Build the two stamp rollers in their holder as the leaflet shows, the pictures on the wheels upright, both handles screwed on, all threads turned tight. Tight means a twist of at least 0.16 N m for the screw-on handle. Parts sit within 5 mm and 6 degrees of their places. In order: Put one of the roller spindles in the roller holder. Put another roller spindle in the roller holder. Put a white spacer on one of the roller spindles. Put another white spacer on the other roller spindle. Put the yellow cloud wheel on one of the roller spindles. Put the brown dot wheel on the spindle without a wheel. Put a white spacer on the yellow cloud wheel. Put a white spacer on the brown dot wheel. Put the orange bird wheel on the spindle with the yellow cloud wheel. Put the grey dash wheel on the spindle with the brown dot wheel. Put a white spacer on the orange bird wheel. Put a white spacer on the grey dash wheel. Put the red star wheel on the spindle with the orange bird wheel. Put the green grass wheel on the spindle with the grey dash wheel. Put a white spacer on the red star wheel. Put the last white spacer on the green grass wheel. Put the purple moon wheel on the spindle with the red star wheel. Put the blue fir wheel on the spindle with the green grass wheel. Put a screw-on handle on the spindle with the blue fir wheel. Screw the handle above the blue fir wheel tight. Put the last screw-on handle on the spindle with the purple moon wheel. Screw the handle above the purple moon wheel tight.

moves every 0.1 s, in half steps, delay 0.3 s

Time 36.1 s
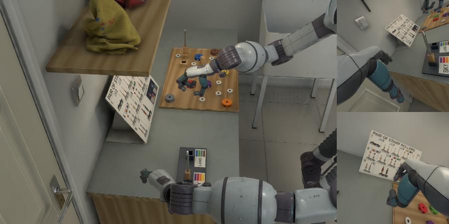C543 R511770578472595489409478535020t524530633i525587635m509554592e628765647 L479771438484597521558526423119t522514652i530370654m506370654e610709385

R508524638493540503500e554502530
R509526637493540503500e549500525
R509526637493542503500e543500521
R509524635493542505500e537500517
R508524638493542505500e532500515
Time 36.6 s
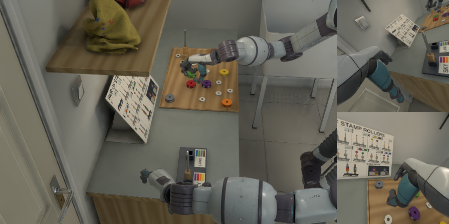C543 R513776613466594492428480566020t524530633i525587635m509554592e643767656 L480772438484597521558526423119t522514652i530370654m506370654e610709385

R509524637493540503500e527500513
R509522637493542503500e519498509
R509524637493542503500e513498505
R507524636493542503500e508498503
R507524636493540503500e501498502
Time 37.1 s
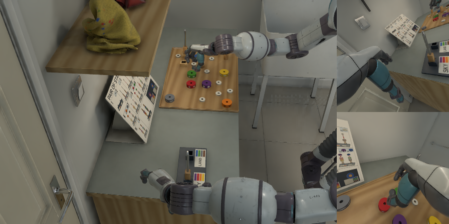C543 R515781647461592497456484588020t524530633i525587635m509554592e653766661 L479772437484597521558526423119t522514652i530370654m506370654e610709385

R507524636493540503500e494498502
R509524635493542503500e488496503
R509522631494540502500e481494501
R507518621494536502500e478492500
R505516591496528502500e480494500
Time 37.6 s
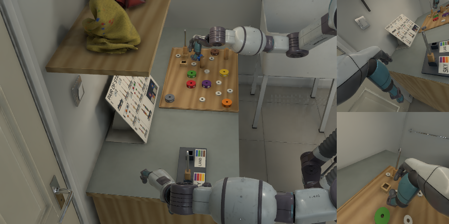C543 R517787682459591504490491599020t524530633i525587635m509554592e655766663 L480772438484597521558526423119t522514652i530370654m506370654e610709385

R502510558498518501500
R502506525501510502500
R502502510
hold
hold
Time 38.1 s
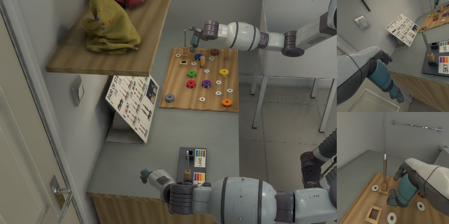C543 R518790705459591510514496599020t524530633i525587635m509554592e651764663 L479772438485597521558526423119t522514652i530370654m506370654e610709385

hold
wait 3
R487512501
R477524501
R466528501
R464522502500498500500
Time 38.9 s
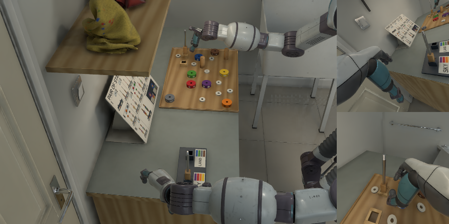C543 R518791706459590511515495599020t524530633i525587635m509554592e650764663 L479772438484597521558526423119t522514652i530370654m506370654e610709385

R467516503
R476510504
R486504502
hold
hold
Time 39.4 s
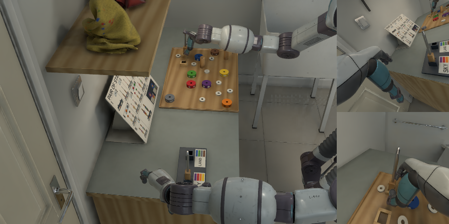C543 R510796706459591510514495599020t524530633i525587635m509554592e644764660 L479772438485597521558526423119t522514652i530370654m506370654e610709385

hold
Rt500503500i500497500
R500502500t500505500i500496500
Ri500496500
Ri500496500
Ri500496500
Rt500501500i501496500
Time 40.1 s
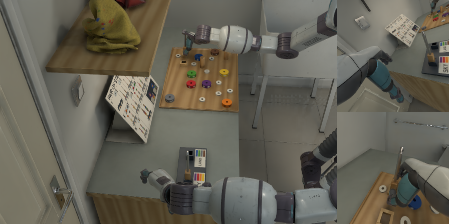C543 R509797706459591510514495599017t524532633i525584635m509554592e642764659 L479772438484597521558526423119t522514652i530370654m506370654e610709385

Rt500502500i501496500
Rt500503500i500496500
Rt500503500i499500500
Rt500503500
Rt500500499i500498499
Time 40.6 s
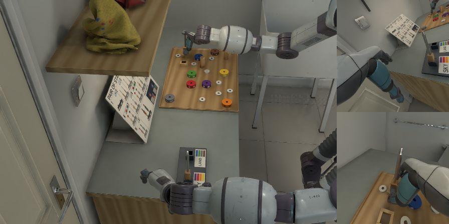C543 R509797706459591510514495599010t524536633i526579635m509554592e642764659 L479772438484597521558526423119t522514652i530370654m506370654e610709385

Rt501505497i502491497m500500497
Rt501510495i502487494m500499496
Rt501512495i502488495
Rt501513495i502487494m500500496
Rm500500496
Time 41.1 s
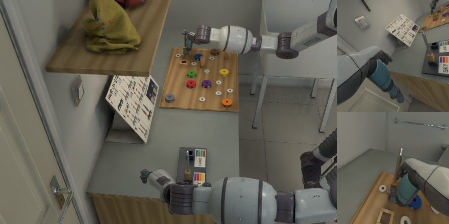C543 R509797706459591510514495599007t524538633i526577635m509554592e642764659 L479772438484597521558526423119t522514652i530370654m506370654e610709385

Rm500500496
Rm500500496
Rm500500496
hold
Rm500501497
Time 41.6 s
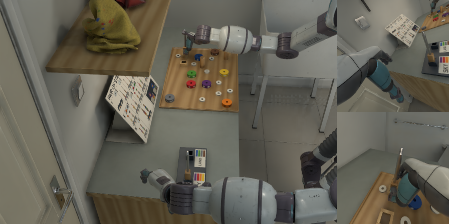C543 R509797707459591510514495599005t524539633i526576635m509554585e642764659 L479772438484597521558526423119t522514652i530370654m506370654e610709385

hold
R500490500
R500472500m500501498e498490510
R501454497e497486514
R501446497
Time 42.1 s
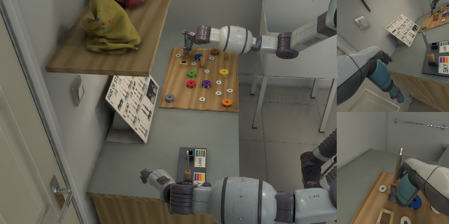C543 R509797707459591510514495599006t524539633i526576635m509555580e642764659 L479772438484597521558526423119t522514652i530370654m506370654e610709385

R503448475499496498500
R500450442499486498500
R499462405500476500500e520510500
R500482381500470500500e526516496
R502496369500468500500e526520489
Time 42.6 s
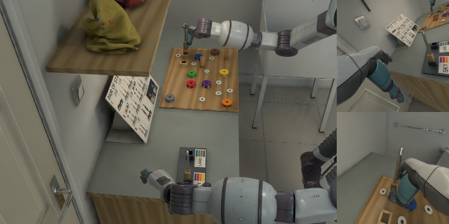C543 R509785703459591509512495599006t524539633i526576635m509556578e641762661 L480772438484597521558526423119t522514652i530370654m506370654e610709385

R500500366498468501500e519520483
R498502366497466499500e516518482
R498502364497466499500e510516483
R498502364498466501500e508516482
R500502364498466501500e502516480
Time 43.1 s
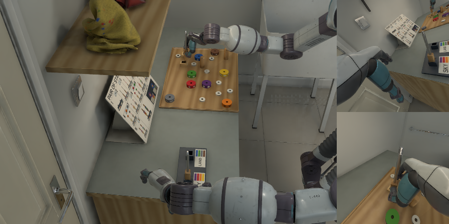C543 R509782672457590499487495599006t524539633i526576635m509556578e647766659 L480772437484597521558526423119t522514652i530370654m506370654e610709385

R498500366498466501500e498514479
R498500366498468501500e493512477
R498502366497466499500e489514474
R498502364499466498500e485512474
R498502364500466500500e482512473
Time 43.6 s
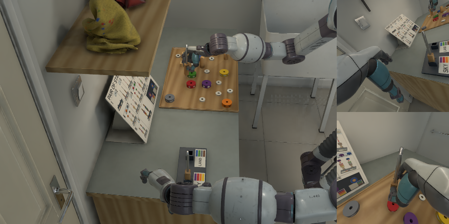C543 R509782638459590487459495591006t524539633i526576635m509556578e648770654 L479772438484597521558526423119t522514652i530370654m506370654e610709385

R498500364498468501500e479510470
R499500368498468501500e478510468
R498500366498466501500e473508466
R498502366498466501500e470508465
R496500365498466501500e466506460
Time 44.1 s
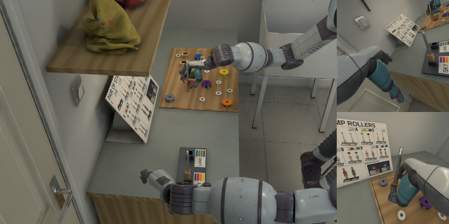C543 R509782603465591476435495576006t524539633i526576635m509556578e644773647 L479772438485597521558526423119t522514652i530370654m506370654e610709385

R497498367498468501500e463504457
R498498366497468499500e462502455
R498500366497466499500e459502454
R497502367498466501500e458500450
R496502365498466501500e457498449
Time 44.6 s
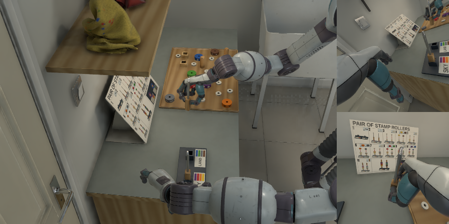C543 R508782568473591467416495554006t524539633i526576635m509556578e635774637 L479772438484597521558526423119t522514652i530370654m506370654e610709385

R496500365498468501500e454496446
R497498369498468501500e454492446
R499502377500470500500e455492445
R496498398500474500500e463490453
R498500427498482501500e473492466
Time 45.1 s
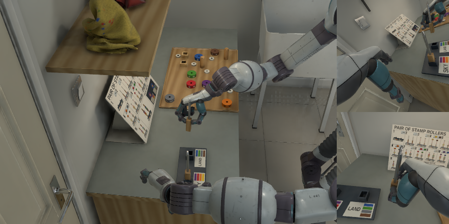C543 R508783534484591461404495528006t524539633i526576635m509556578e624774624 L479772438484597521558526423119t522514652i530370654m506370654e610709385

R498500460498490501500t502511496i503486493
hold
hold
hold
R500500500
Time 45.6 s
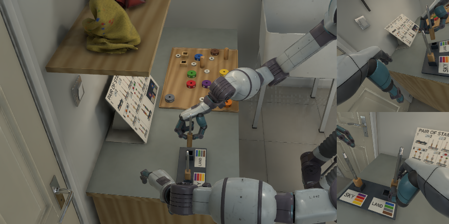C543 R508783514491591459401495511006t524539633i527576635m509556578e616772614 L479772437485597521558526423119t522514652i530370654m506370654e610709385

hold
hold
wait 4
R500508485498504496500
R498516470498508494500
R499520466500510494500
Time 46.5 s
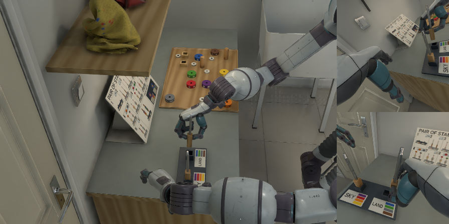C543 R508783514491590458401495511006t524539633i527576635m509556578e616772614 L479772438484597521558526423119t522514652i530370654m506370654e610709385

R498520475500508496500
R501520487
R501522497
R501528502
R500532500
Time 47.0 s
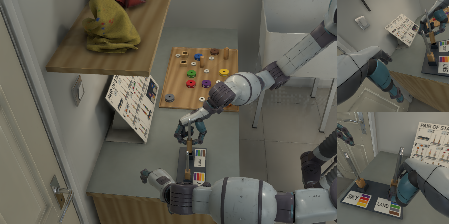C543 R508787508492590458401499517006t524539633i527576635m509556578e616774607 L479772437484597521558526423119t522514652i530370654m506370654e610709385

R500532500
R499522498
R500512500
hold
hold
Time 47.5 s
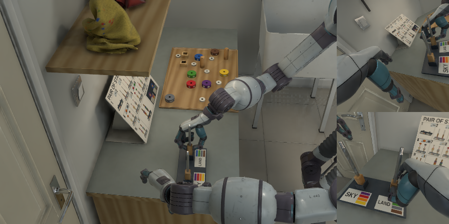C543 R508794508492590458401499517006t524539633i527576635m509556578e618775606 L480772438484597521558526423119t522514652i530370654m506370654e610709385

hold
Rt501508497i501489494
Rt500503499i500496498
Rt500499500i501500500
Ri501501500
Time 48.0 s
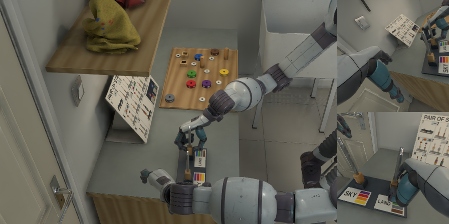C543 R508795508492590458401499517006t524539633i527576635m509556578e619776606 L480772438484597521558526423119t522514652i530370654m506370654e610709385

Rt500499500i500501500
Rt500499500i500501500
Rt500497501i499503500
Rt500493500i499508499m500499504
Rt500491502i498510500m500499507
Rt500495500i499507500m500500507
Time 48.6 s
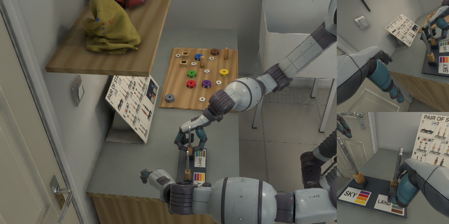C543 R508795508492590458401499517009t524537633i527577636m509556578e619776606 L480772438484597521558526423119t522514652i530370654m506370654e610709385

Rt500499500m500500508
Rm500500507
Rm500499506
Rm500500504
R502498504e497496508
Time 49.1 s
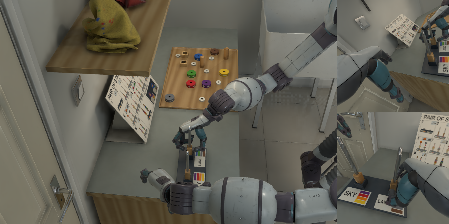C543 R508795508492590458401499517022t524529634i526587635m509555586e619776606 L479772438484597521558526423119t522514652i530370654m506370654e610709385

R505488522e499496524
R509478548500502500500e508496540
R515478578500506500500e524502557
R523482601500512500500e539506568
R530494620501518502500e556510576
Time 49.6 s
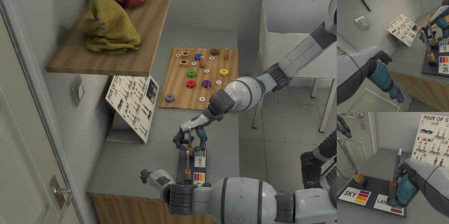C543 R509794509492590458401499517021t524529634i526587635m509554593e618775608 L479772437484597521558526423119t522514652i530370654m506370654e610709385

R534500629501520502500e565510579
R536504632503522501500e572506578
R534506633503524501500e573502576
R534504633503524503500e574498573
R535506635503524503500e576496572
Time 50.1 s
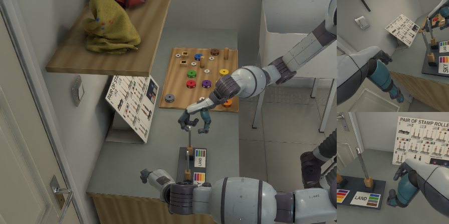C543 R514791535486590459404498529021t524529634i526587635m509555593e630777625 L479772438484597521558526423119t522514652i530370654m506370654e610709385

R535506635503524503500e575492571
R534504633501524502500e574486569
R534506633501524502500e574482564
R534506633503524501500e573480561
R533506627503522501500e569478556
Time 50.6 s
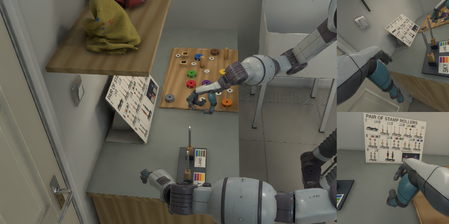C543 R523792569475590465412495548021t524529634i526587635m509555593e649776644 L480772438484597521558526423119t522514652i530370654m506370654e610709385

R531504615503520503500e562476550
R522504588503516501500
R513504557503510501500
R506502526
hold
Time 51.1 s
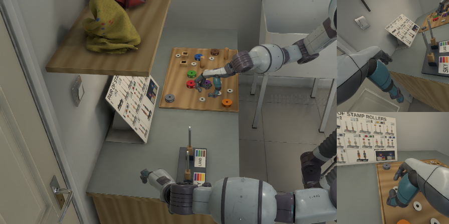C543 R531793602467590471423492564021t524529634i526587635m509555593e667771659 L480772438484597521558526423119t522514652i530370654m506370654e610709385

R500500500500502500500
hold
R500500500
hold
hold
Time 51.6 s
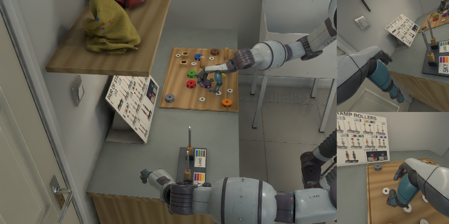C543 R533793610465590474426491567021t524529634i526587635m509555593e671769662 L479772437484597521558526423119t522514652i530370654m506370654e610709385

L500500500
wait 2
R491516489t500501500i499499500
R483534479
R478550474i500499500
R481550480e491516478
R488544488e496510486
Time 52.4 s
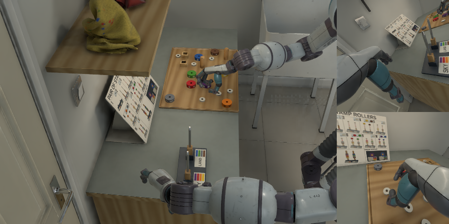C543 R532795609466590474427492567020t524530634i525587635m509555593e671770661 L480771438484597521558526423119t522514652i530370654m506370654e610709385

R497534497e503506492
R500518500e507502495
Re504500498
R500500500
hold
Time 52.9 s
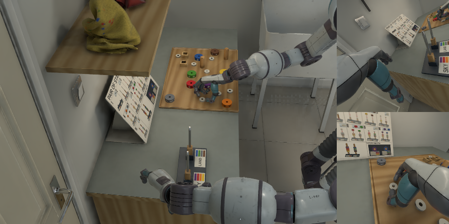C543 R528806605466590474427492568020t524530634i525586635m509555593e669774656 L479772438484597521558526423119t522514652i530370654m506370654e610709385

hold
hold
hold
R500498500
hold
hold
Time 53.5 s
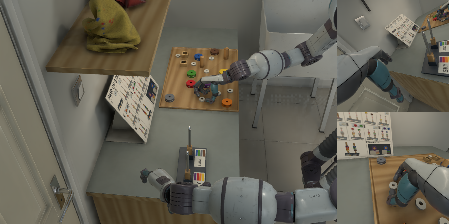C543 R528806605465590474427491568020t524530634i525586635m509555593e669774655 L479772438484597521558526423119t522514652i530370654m506370654e610709385

hold
Rt500501500i500498500
Rt500504500i500495500
R501502502i500495500
Rt500504500i501495500
Ri501495500
Rt500502500i501495500
Rt500502500i501495500
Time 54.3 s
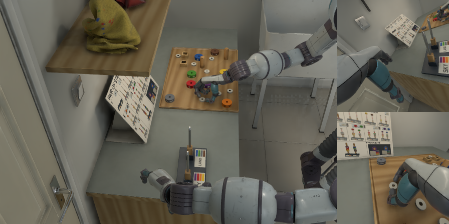C543 R528806605465590474427491568015t524533634i526582635m509555593e669774655 L480772438484597521558526423119t522514652i530370654m506370654e610709385

Rt500499499i500499499
Rt500501498i500498498m500500499
Rt500503498i500496498m500499496
Rt500505498
Ri501495498m500500496
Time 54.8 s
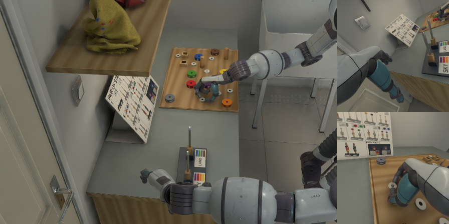C543 R529806605465590474427491568010t524535634i527577636m509555593e669774656 L480772438484597521558526423119t522514652i530370654m506370654e610709385

Rt500506498i501493497m500500496
Rm500500496
Rm500500496
hold
R500498500t501506498m500500496
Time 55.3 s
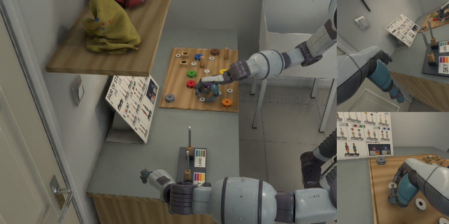C543 R528806605465590474427491568010t524535633i526577636m509554588e669774656 L480772438484597521558526423119t522514652i530370654m506370654e610709385

R500484500
R499468498m500500496
R495444489500498500500
R493428473500494500500
R488420440500488500500m500502499e446496494
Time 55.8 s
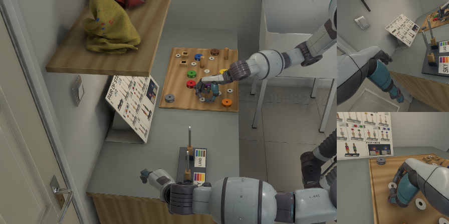C543 R529805605465590474427492568010t524535634i526577635m509554582e669774656 L480772438484597521558526423119t522514652i530370654m506370654e610709385

R480422406502480499500e428498482
R476424384499476498500e415502468
R473424379500474500500e411500457
R476428380500474500500e411500453
R474428381500474500500e407496448
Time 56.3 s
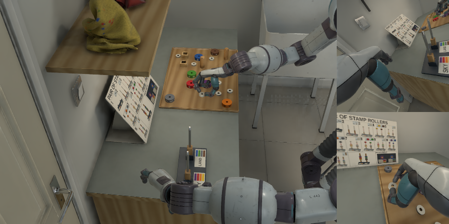C543 R526788594467590471422491562011t524535634i526577635m509556579e659773655 L480772438485597521558526423119t522514652i530370654m506370654e610709385

R474428381499474498500e405492444
R474430381499474498500e406486440
R475432378498476501500e408484436
R474440374498476501500e411482431
R474450370500474500500e413480426
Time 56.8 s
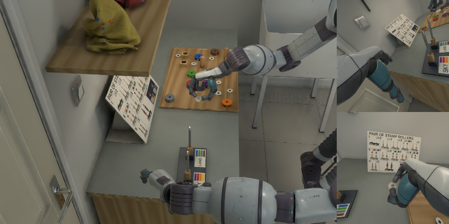C543 R520770563475590465410491543011t524535634i526577635m509556579e636772642 L480772438484597521558526423119t522514652i530370654m506370654e610709385

R471454369500472500500e419476421
R472468366498474501500e426472422
R471478363498474501500e420454444
R471492363498474501500e424450447
R470498365498474501500e437460433
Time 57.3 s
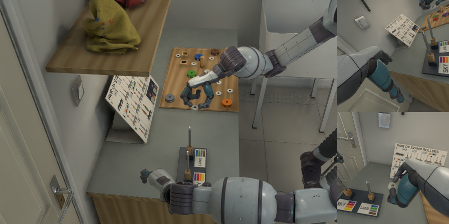C543 R514755531483591461403491521011t524535634i526577635m509556579e613767623 L479772438484597521558526423119t522514652i530370654m506370654e610709385

R473510368498476501500e456476421
R475516378498478501500e467482421
R481516408498484501500e479486439
R486512441496490502500e488492462
R494506474
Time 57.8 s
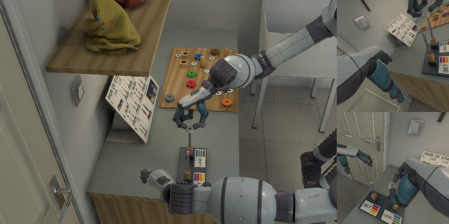C543 R507753496493591458400492499011t524535634i526577635m509556579e595757606 L479772438485597521558526423119t522514652i530370654m506370654e610709385

R498504494498498501500
hold
hold
hold
R500502500
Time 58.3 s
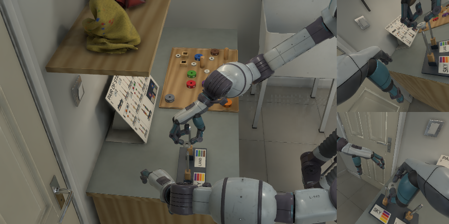C543 R504755481496590457401491490011t524535634i526577635m509556579e592754596 L480772438485597521558526423119t522514652i530370654m506370654e610709385

hold
hold
hold
hold
hold
R500502500
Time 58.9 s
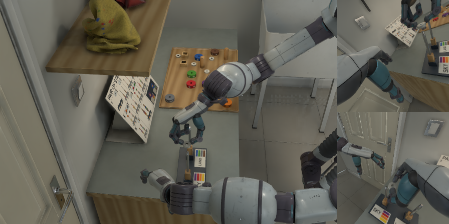C543 R504755481496590457401491490011t524535634i526577635m509556579e592755596 L480772438484597521558526423119t522514652i530370654m506370654e610709385

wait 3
R501504482497500499500
R502508469
R502512469499500498500
R500514485
R500520496
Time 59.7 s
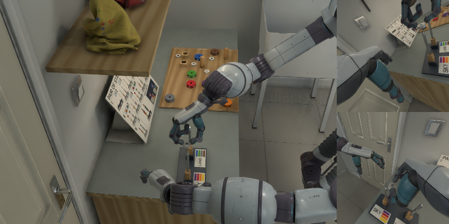C543 R504756481497590457401491490011t524535634i526577635m509556579e592755596 L479772438484597521558526423119t522514652i530370654m506370654e610709385

R500528500
R501544502498500501500
R500562500
R502574499e525524507
R500576500e522522506
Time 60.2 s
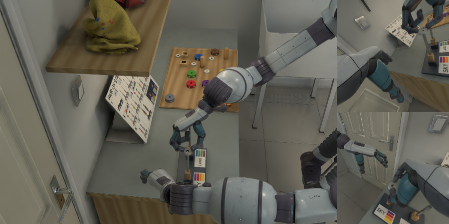C543 R505761476497590456401492490011t524535634i526577635m509556579e593756592 L480772438484597521558526423119t522514652i530370654m506370654e610709385

R501574502e521520504
R501574502
R500556500
R502538499
R502520499
